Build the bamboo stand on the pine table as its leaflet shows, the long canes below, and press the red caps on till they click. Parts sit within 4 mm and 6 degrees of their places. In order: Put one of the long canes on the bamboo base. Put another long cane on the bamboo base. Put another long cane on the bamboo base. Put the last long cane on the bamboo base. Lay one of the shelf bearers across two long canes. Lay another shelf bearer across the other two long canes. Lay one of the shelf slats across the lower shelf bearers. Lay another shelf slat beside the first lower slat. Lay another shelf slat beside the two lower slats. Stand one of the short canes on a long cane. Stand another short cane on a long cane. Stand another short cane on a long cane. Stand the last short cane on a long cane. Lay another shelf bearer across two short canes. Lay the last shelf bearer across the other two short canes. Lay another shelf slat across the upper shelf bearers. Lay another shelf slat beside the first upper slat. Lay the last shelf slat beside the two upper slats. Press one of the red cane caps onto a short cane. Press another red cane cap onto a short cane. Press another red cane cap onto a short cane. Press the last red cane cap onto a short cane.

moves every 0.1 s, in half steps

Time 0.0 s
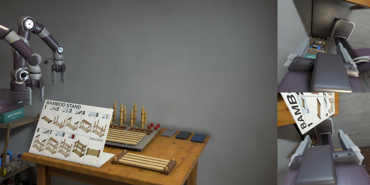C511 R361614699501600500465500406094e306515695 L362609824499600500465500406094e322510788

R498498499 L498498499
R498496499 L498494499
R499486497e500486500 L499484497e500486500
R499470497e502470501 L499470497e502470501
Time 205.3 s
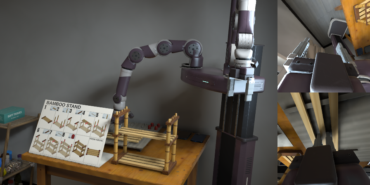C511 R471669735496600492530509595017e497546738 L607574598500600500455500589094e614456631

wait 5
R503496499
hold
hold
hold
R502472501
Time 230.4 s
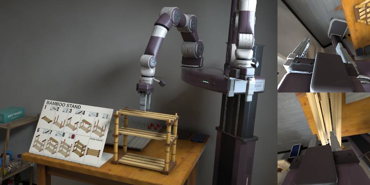C511 R509605656497600497539504592041e537490688 L607575598500600500455500589094e614456631

R509510602501518498500
R508514610501520498500e493488553 Le500498500
R509516612501520498500
R509518612503520499500
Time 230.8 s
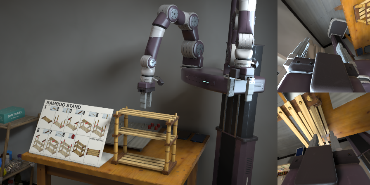C511 R510607676498600497550503586041e534487699 L607575598500600500455500589094e614456631

R512520611503518499500
R510524609503516499500
R509528606503516499500
R509532606503514499500
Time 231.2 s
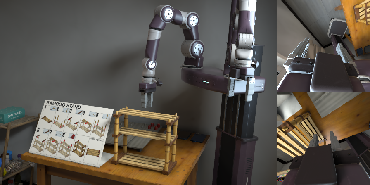C511 R513613702499600498563502578041e530488710 L607575598500600500455500589094e614456631

R509536606502510501500
R510540604502508501500e492536574 Le501500498
R511544602500508500500e503544578 Le501500498
R513548603500506500500e501548577 Le501500498
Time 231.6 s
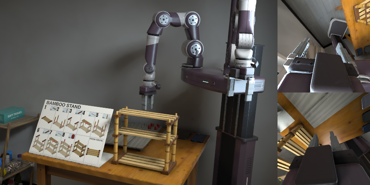C511 R514622724500600498568502573041e529496726 L607574598500600500455500589094e614456631

R513552601502504501500e498550574 Le501500498
R512554599502504501500e497552571 Le501500498
R513556597
R513556597504502501500
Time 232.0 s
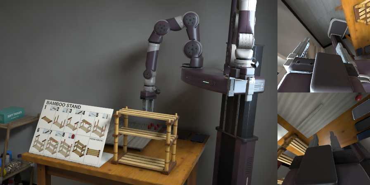C511 R517633745500600498570502571041e531508743 L607574598500600500455500589094e614456631

R511556596504504501500e481550578 Le501500498
R510556598e484552582 Le501500498
R513556597e494556579 Le501500498
R513556597502502501500e505558572 Le501500498
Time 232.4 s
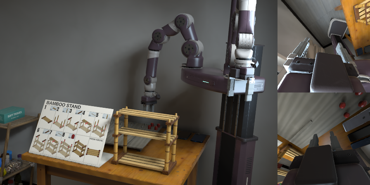C511 R518644763500600498571502570041e531519759 L607574598500600500455500589094e613456630

R514556595502504501500e511560568 Le501500498
R511556596504504500500e512562564 Le498500499
R510550587
R508538569
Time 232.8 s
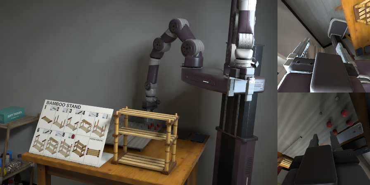C511 R521656783500600498573501568041e534532772 L607574599500600500455500589094e613456630

R506524547502502501500
R503510520
hold
hold
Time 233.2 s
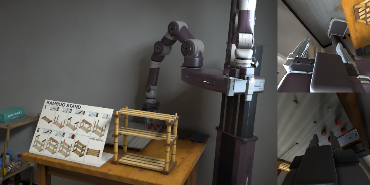C511 R522660791500600499574501568041e535536776 L607574599500600500455500589094e613456630

hold
hold
hold
R499500497
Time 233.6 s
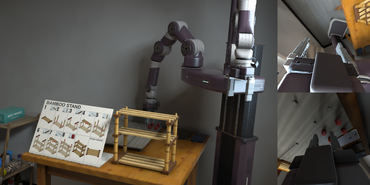C511 R522660791500600499574501568041e535536776 L607574599500600500455500589094e613456630

hold
hold
hold
R503506497502500501500
R504514495
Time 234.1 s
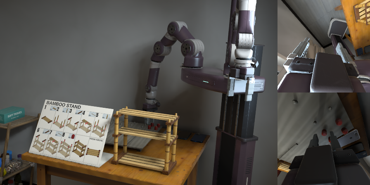C511 R522661790499600500573501568041e535537776 L607574598500600500455500589094e613456630

R503518497502500501500
R502520501
R502522501
R501524498
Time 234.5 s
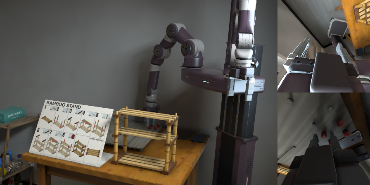C511 R522666790499600500574500568041e535541776 L607574599500600500455500589094e613456630

R500518500
R501510498
hold
R501500498
hold
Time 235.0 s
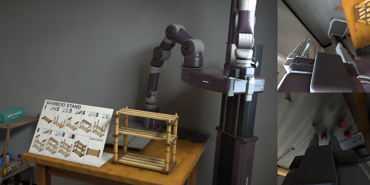C511 R522669790499600500574500568041e535544776 L607574598500600500455500589094e613456630

R500498500500500500460
hold
hold
hold
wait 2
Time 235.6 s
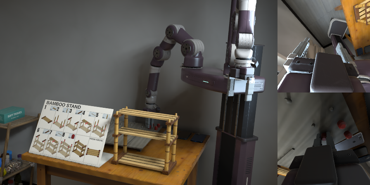C511 R522669790499600500574500568020e535544776 L607574599500600500455500589094e613456630

R503474499
R501448498500498500500
R497442486500492500500
R492448471501486498500
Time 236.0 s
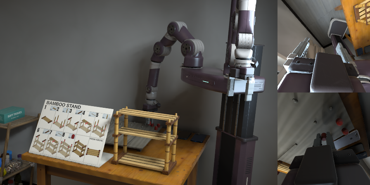C511 R522660789499600501572500570020e535536775 L607574599500600500455501589094e613456630

R484454451501476498500
R479460437498466499500
R477462430498464499500
R477460430498462499500
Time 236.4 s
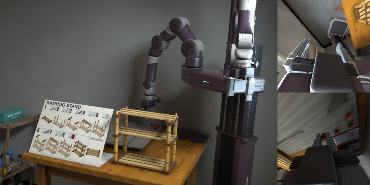C511 R517651777499600501555499583020e531526766 L607574598500600500455501589094e613456630

R478460428498462499500e491462443
R476460427498462499500e490464443 Le502502505
R477462430498462499500
R477462430498462499500
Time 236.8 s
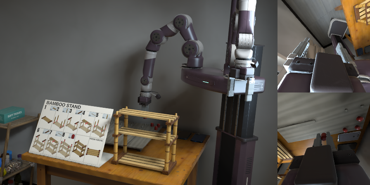C511 R512643762500600501529499596020e528518754 L607575598500600500455501589094e614456631

R475460429497462501500
R475460429497462501500
R477460430498462499500
R478462428498462499500
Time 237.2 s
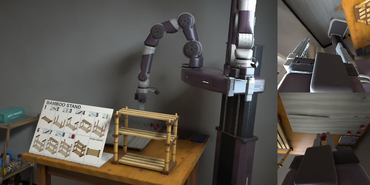C511 R507636749499600501505499600020e527511743 L607574598500600500455501589094e614456631

R477462430498462499500
R477460430498462499500
R475460429498462499500
R477460430498462499500
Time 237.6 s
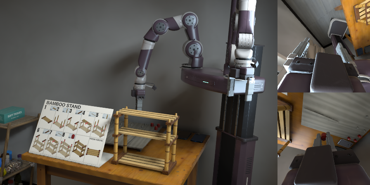C511 R501626732499600501474499596020e527504732 L607574598500600500455500589094e614456631

R477460430498462499500
R477462430498462499500
R477462430498462499500
R477460431498462499500
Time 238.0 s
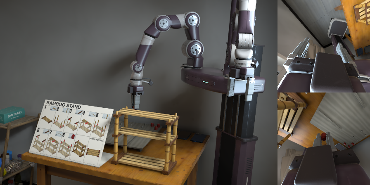C511 R497619719499600501451499587020e529499723 L607574598500600500455500589094e614456631

R477460431498462499500
R477460430498462499500
R477460430498462499500
R475460429498462499500
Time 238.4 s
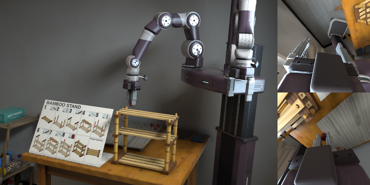C511 R491610702499600501426499567020e530496716 L607574598500600500455500589094e614456631

R477460431498464499500
R479462432500464500500
R480468439500466500500
R482478446498470499500
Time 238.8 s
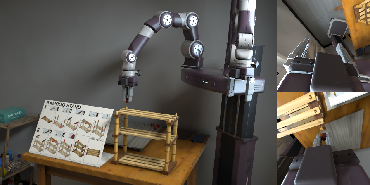C511 R486603689500600501412499548020e529495709 L607574598500600500455500589094e614456631

R488500463497480501500
R494520483497490501500
R498520495
hold
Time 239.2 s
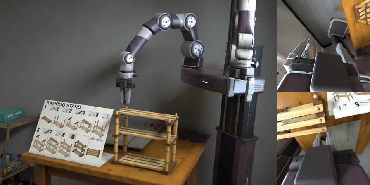C511 R484604682500600500407500536020e527498706 L607575598500600500455500589094e614456631

hold
hold
hold
hold
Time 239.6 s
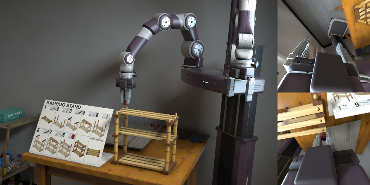C511 R484604682500600500407500536020e527498706 L607574598500600500455500589094e614456631

R503498503
hold
R503498503
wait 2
R507502511
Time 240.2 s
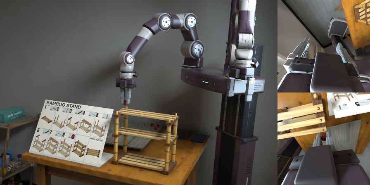C511 R484604682500600500407500536020e527498706 L607574598500600500455500589094e614456631

R510504519
R509504516
R505506510502500501500
R502508505
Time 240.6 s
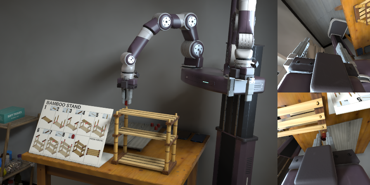C511 R485606685499600500407499536020e528498707 L607574598500600500455500589094e614456631

R501508503
R501510503
R501514503
R501516503
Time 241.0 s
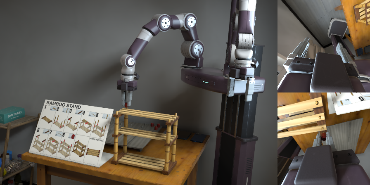C511 R485609685499600501407499536020e527500707 L607575598500600500455500589094e614456631

R501514503
R502506501
hold
hold
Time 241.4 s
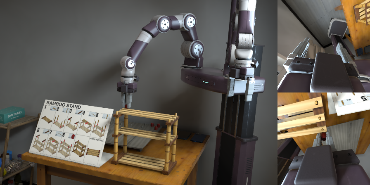C511 R485611685499600501407499536020e526501706 L607575598500600500455500589094e614456631

hold
R501504503497500501500
R501508503496500500500
R503512503
R503520503
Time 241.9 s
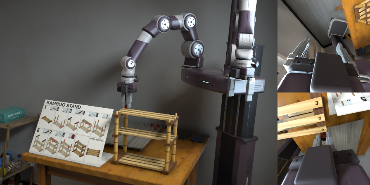C511 R485611685499600499407499536020e526501707 L607574598500600500455500589094e614456631

hold
hold
R503510503
R503502503
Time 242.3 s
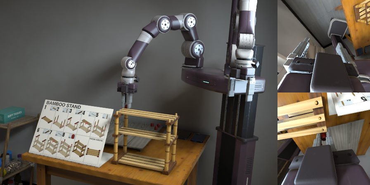C511 R485611685498600499407499536020e526501707 L607575598500600500455500589094e614456631

R501496503
R501490503
hold
R504494501
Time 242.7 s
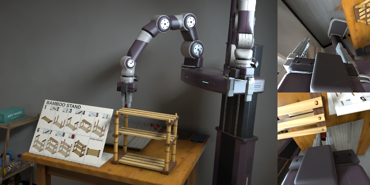C511 R485610685499600499407500536020e526501707 L606574598500600500455500589094e614456631

hold
hold
R501502503
R501506503500500500513
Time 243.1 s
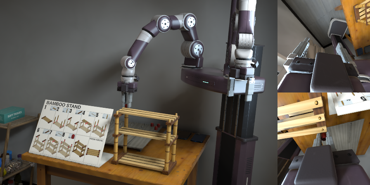C511 R486610685499600499407500536020e526501707 L607574598500600500455500589094e614456631

R501506503
hold
hold
R502494501
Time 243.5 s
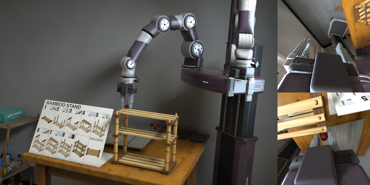C511 R485611685499600499407500536033e526501707 L607574598500600500455500589094e614456631

R502474501
R503454503500500500508e521474512 Le501500498
R506456513500504500500
R510474525500508500500
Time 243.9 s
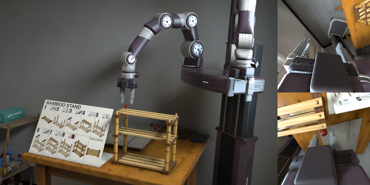C511 R486604686499600499407499537041e529497709 L607574598500600500455500589094e614456631

R517502547500518500500
R523526570500528500500
R528538583500534500500
R529540588500538500500
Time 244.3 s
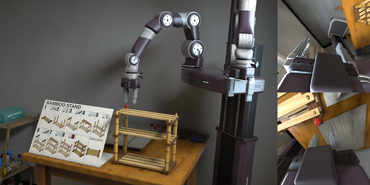C511 R490608699499600499416500554041e531496715 L607575598500600500455500589094e614456631

R530540590500538500500
R532542591501536498500
R531542589503536499500
R530542590502538501500
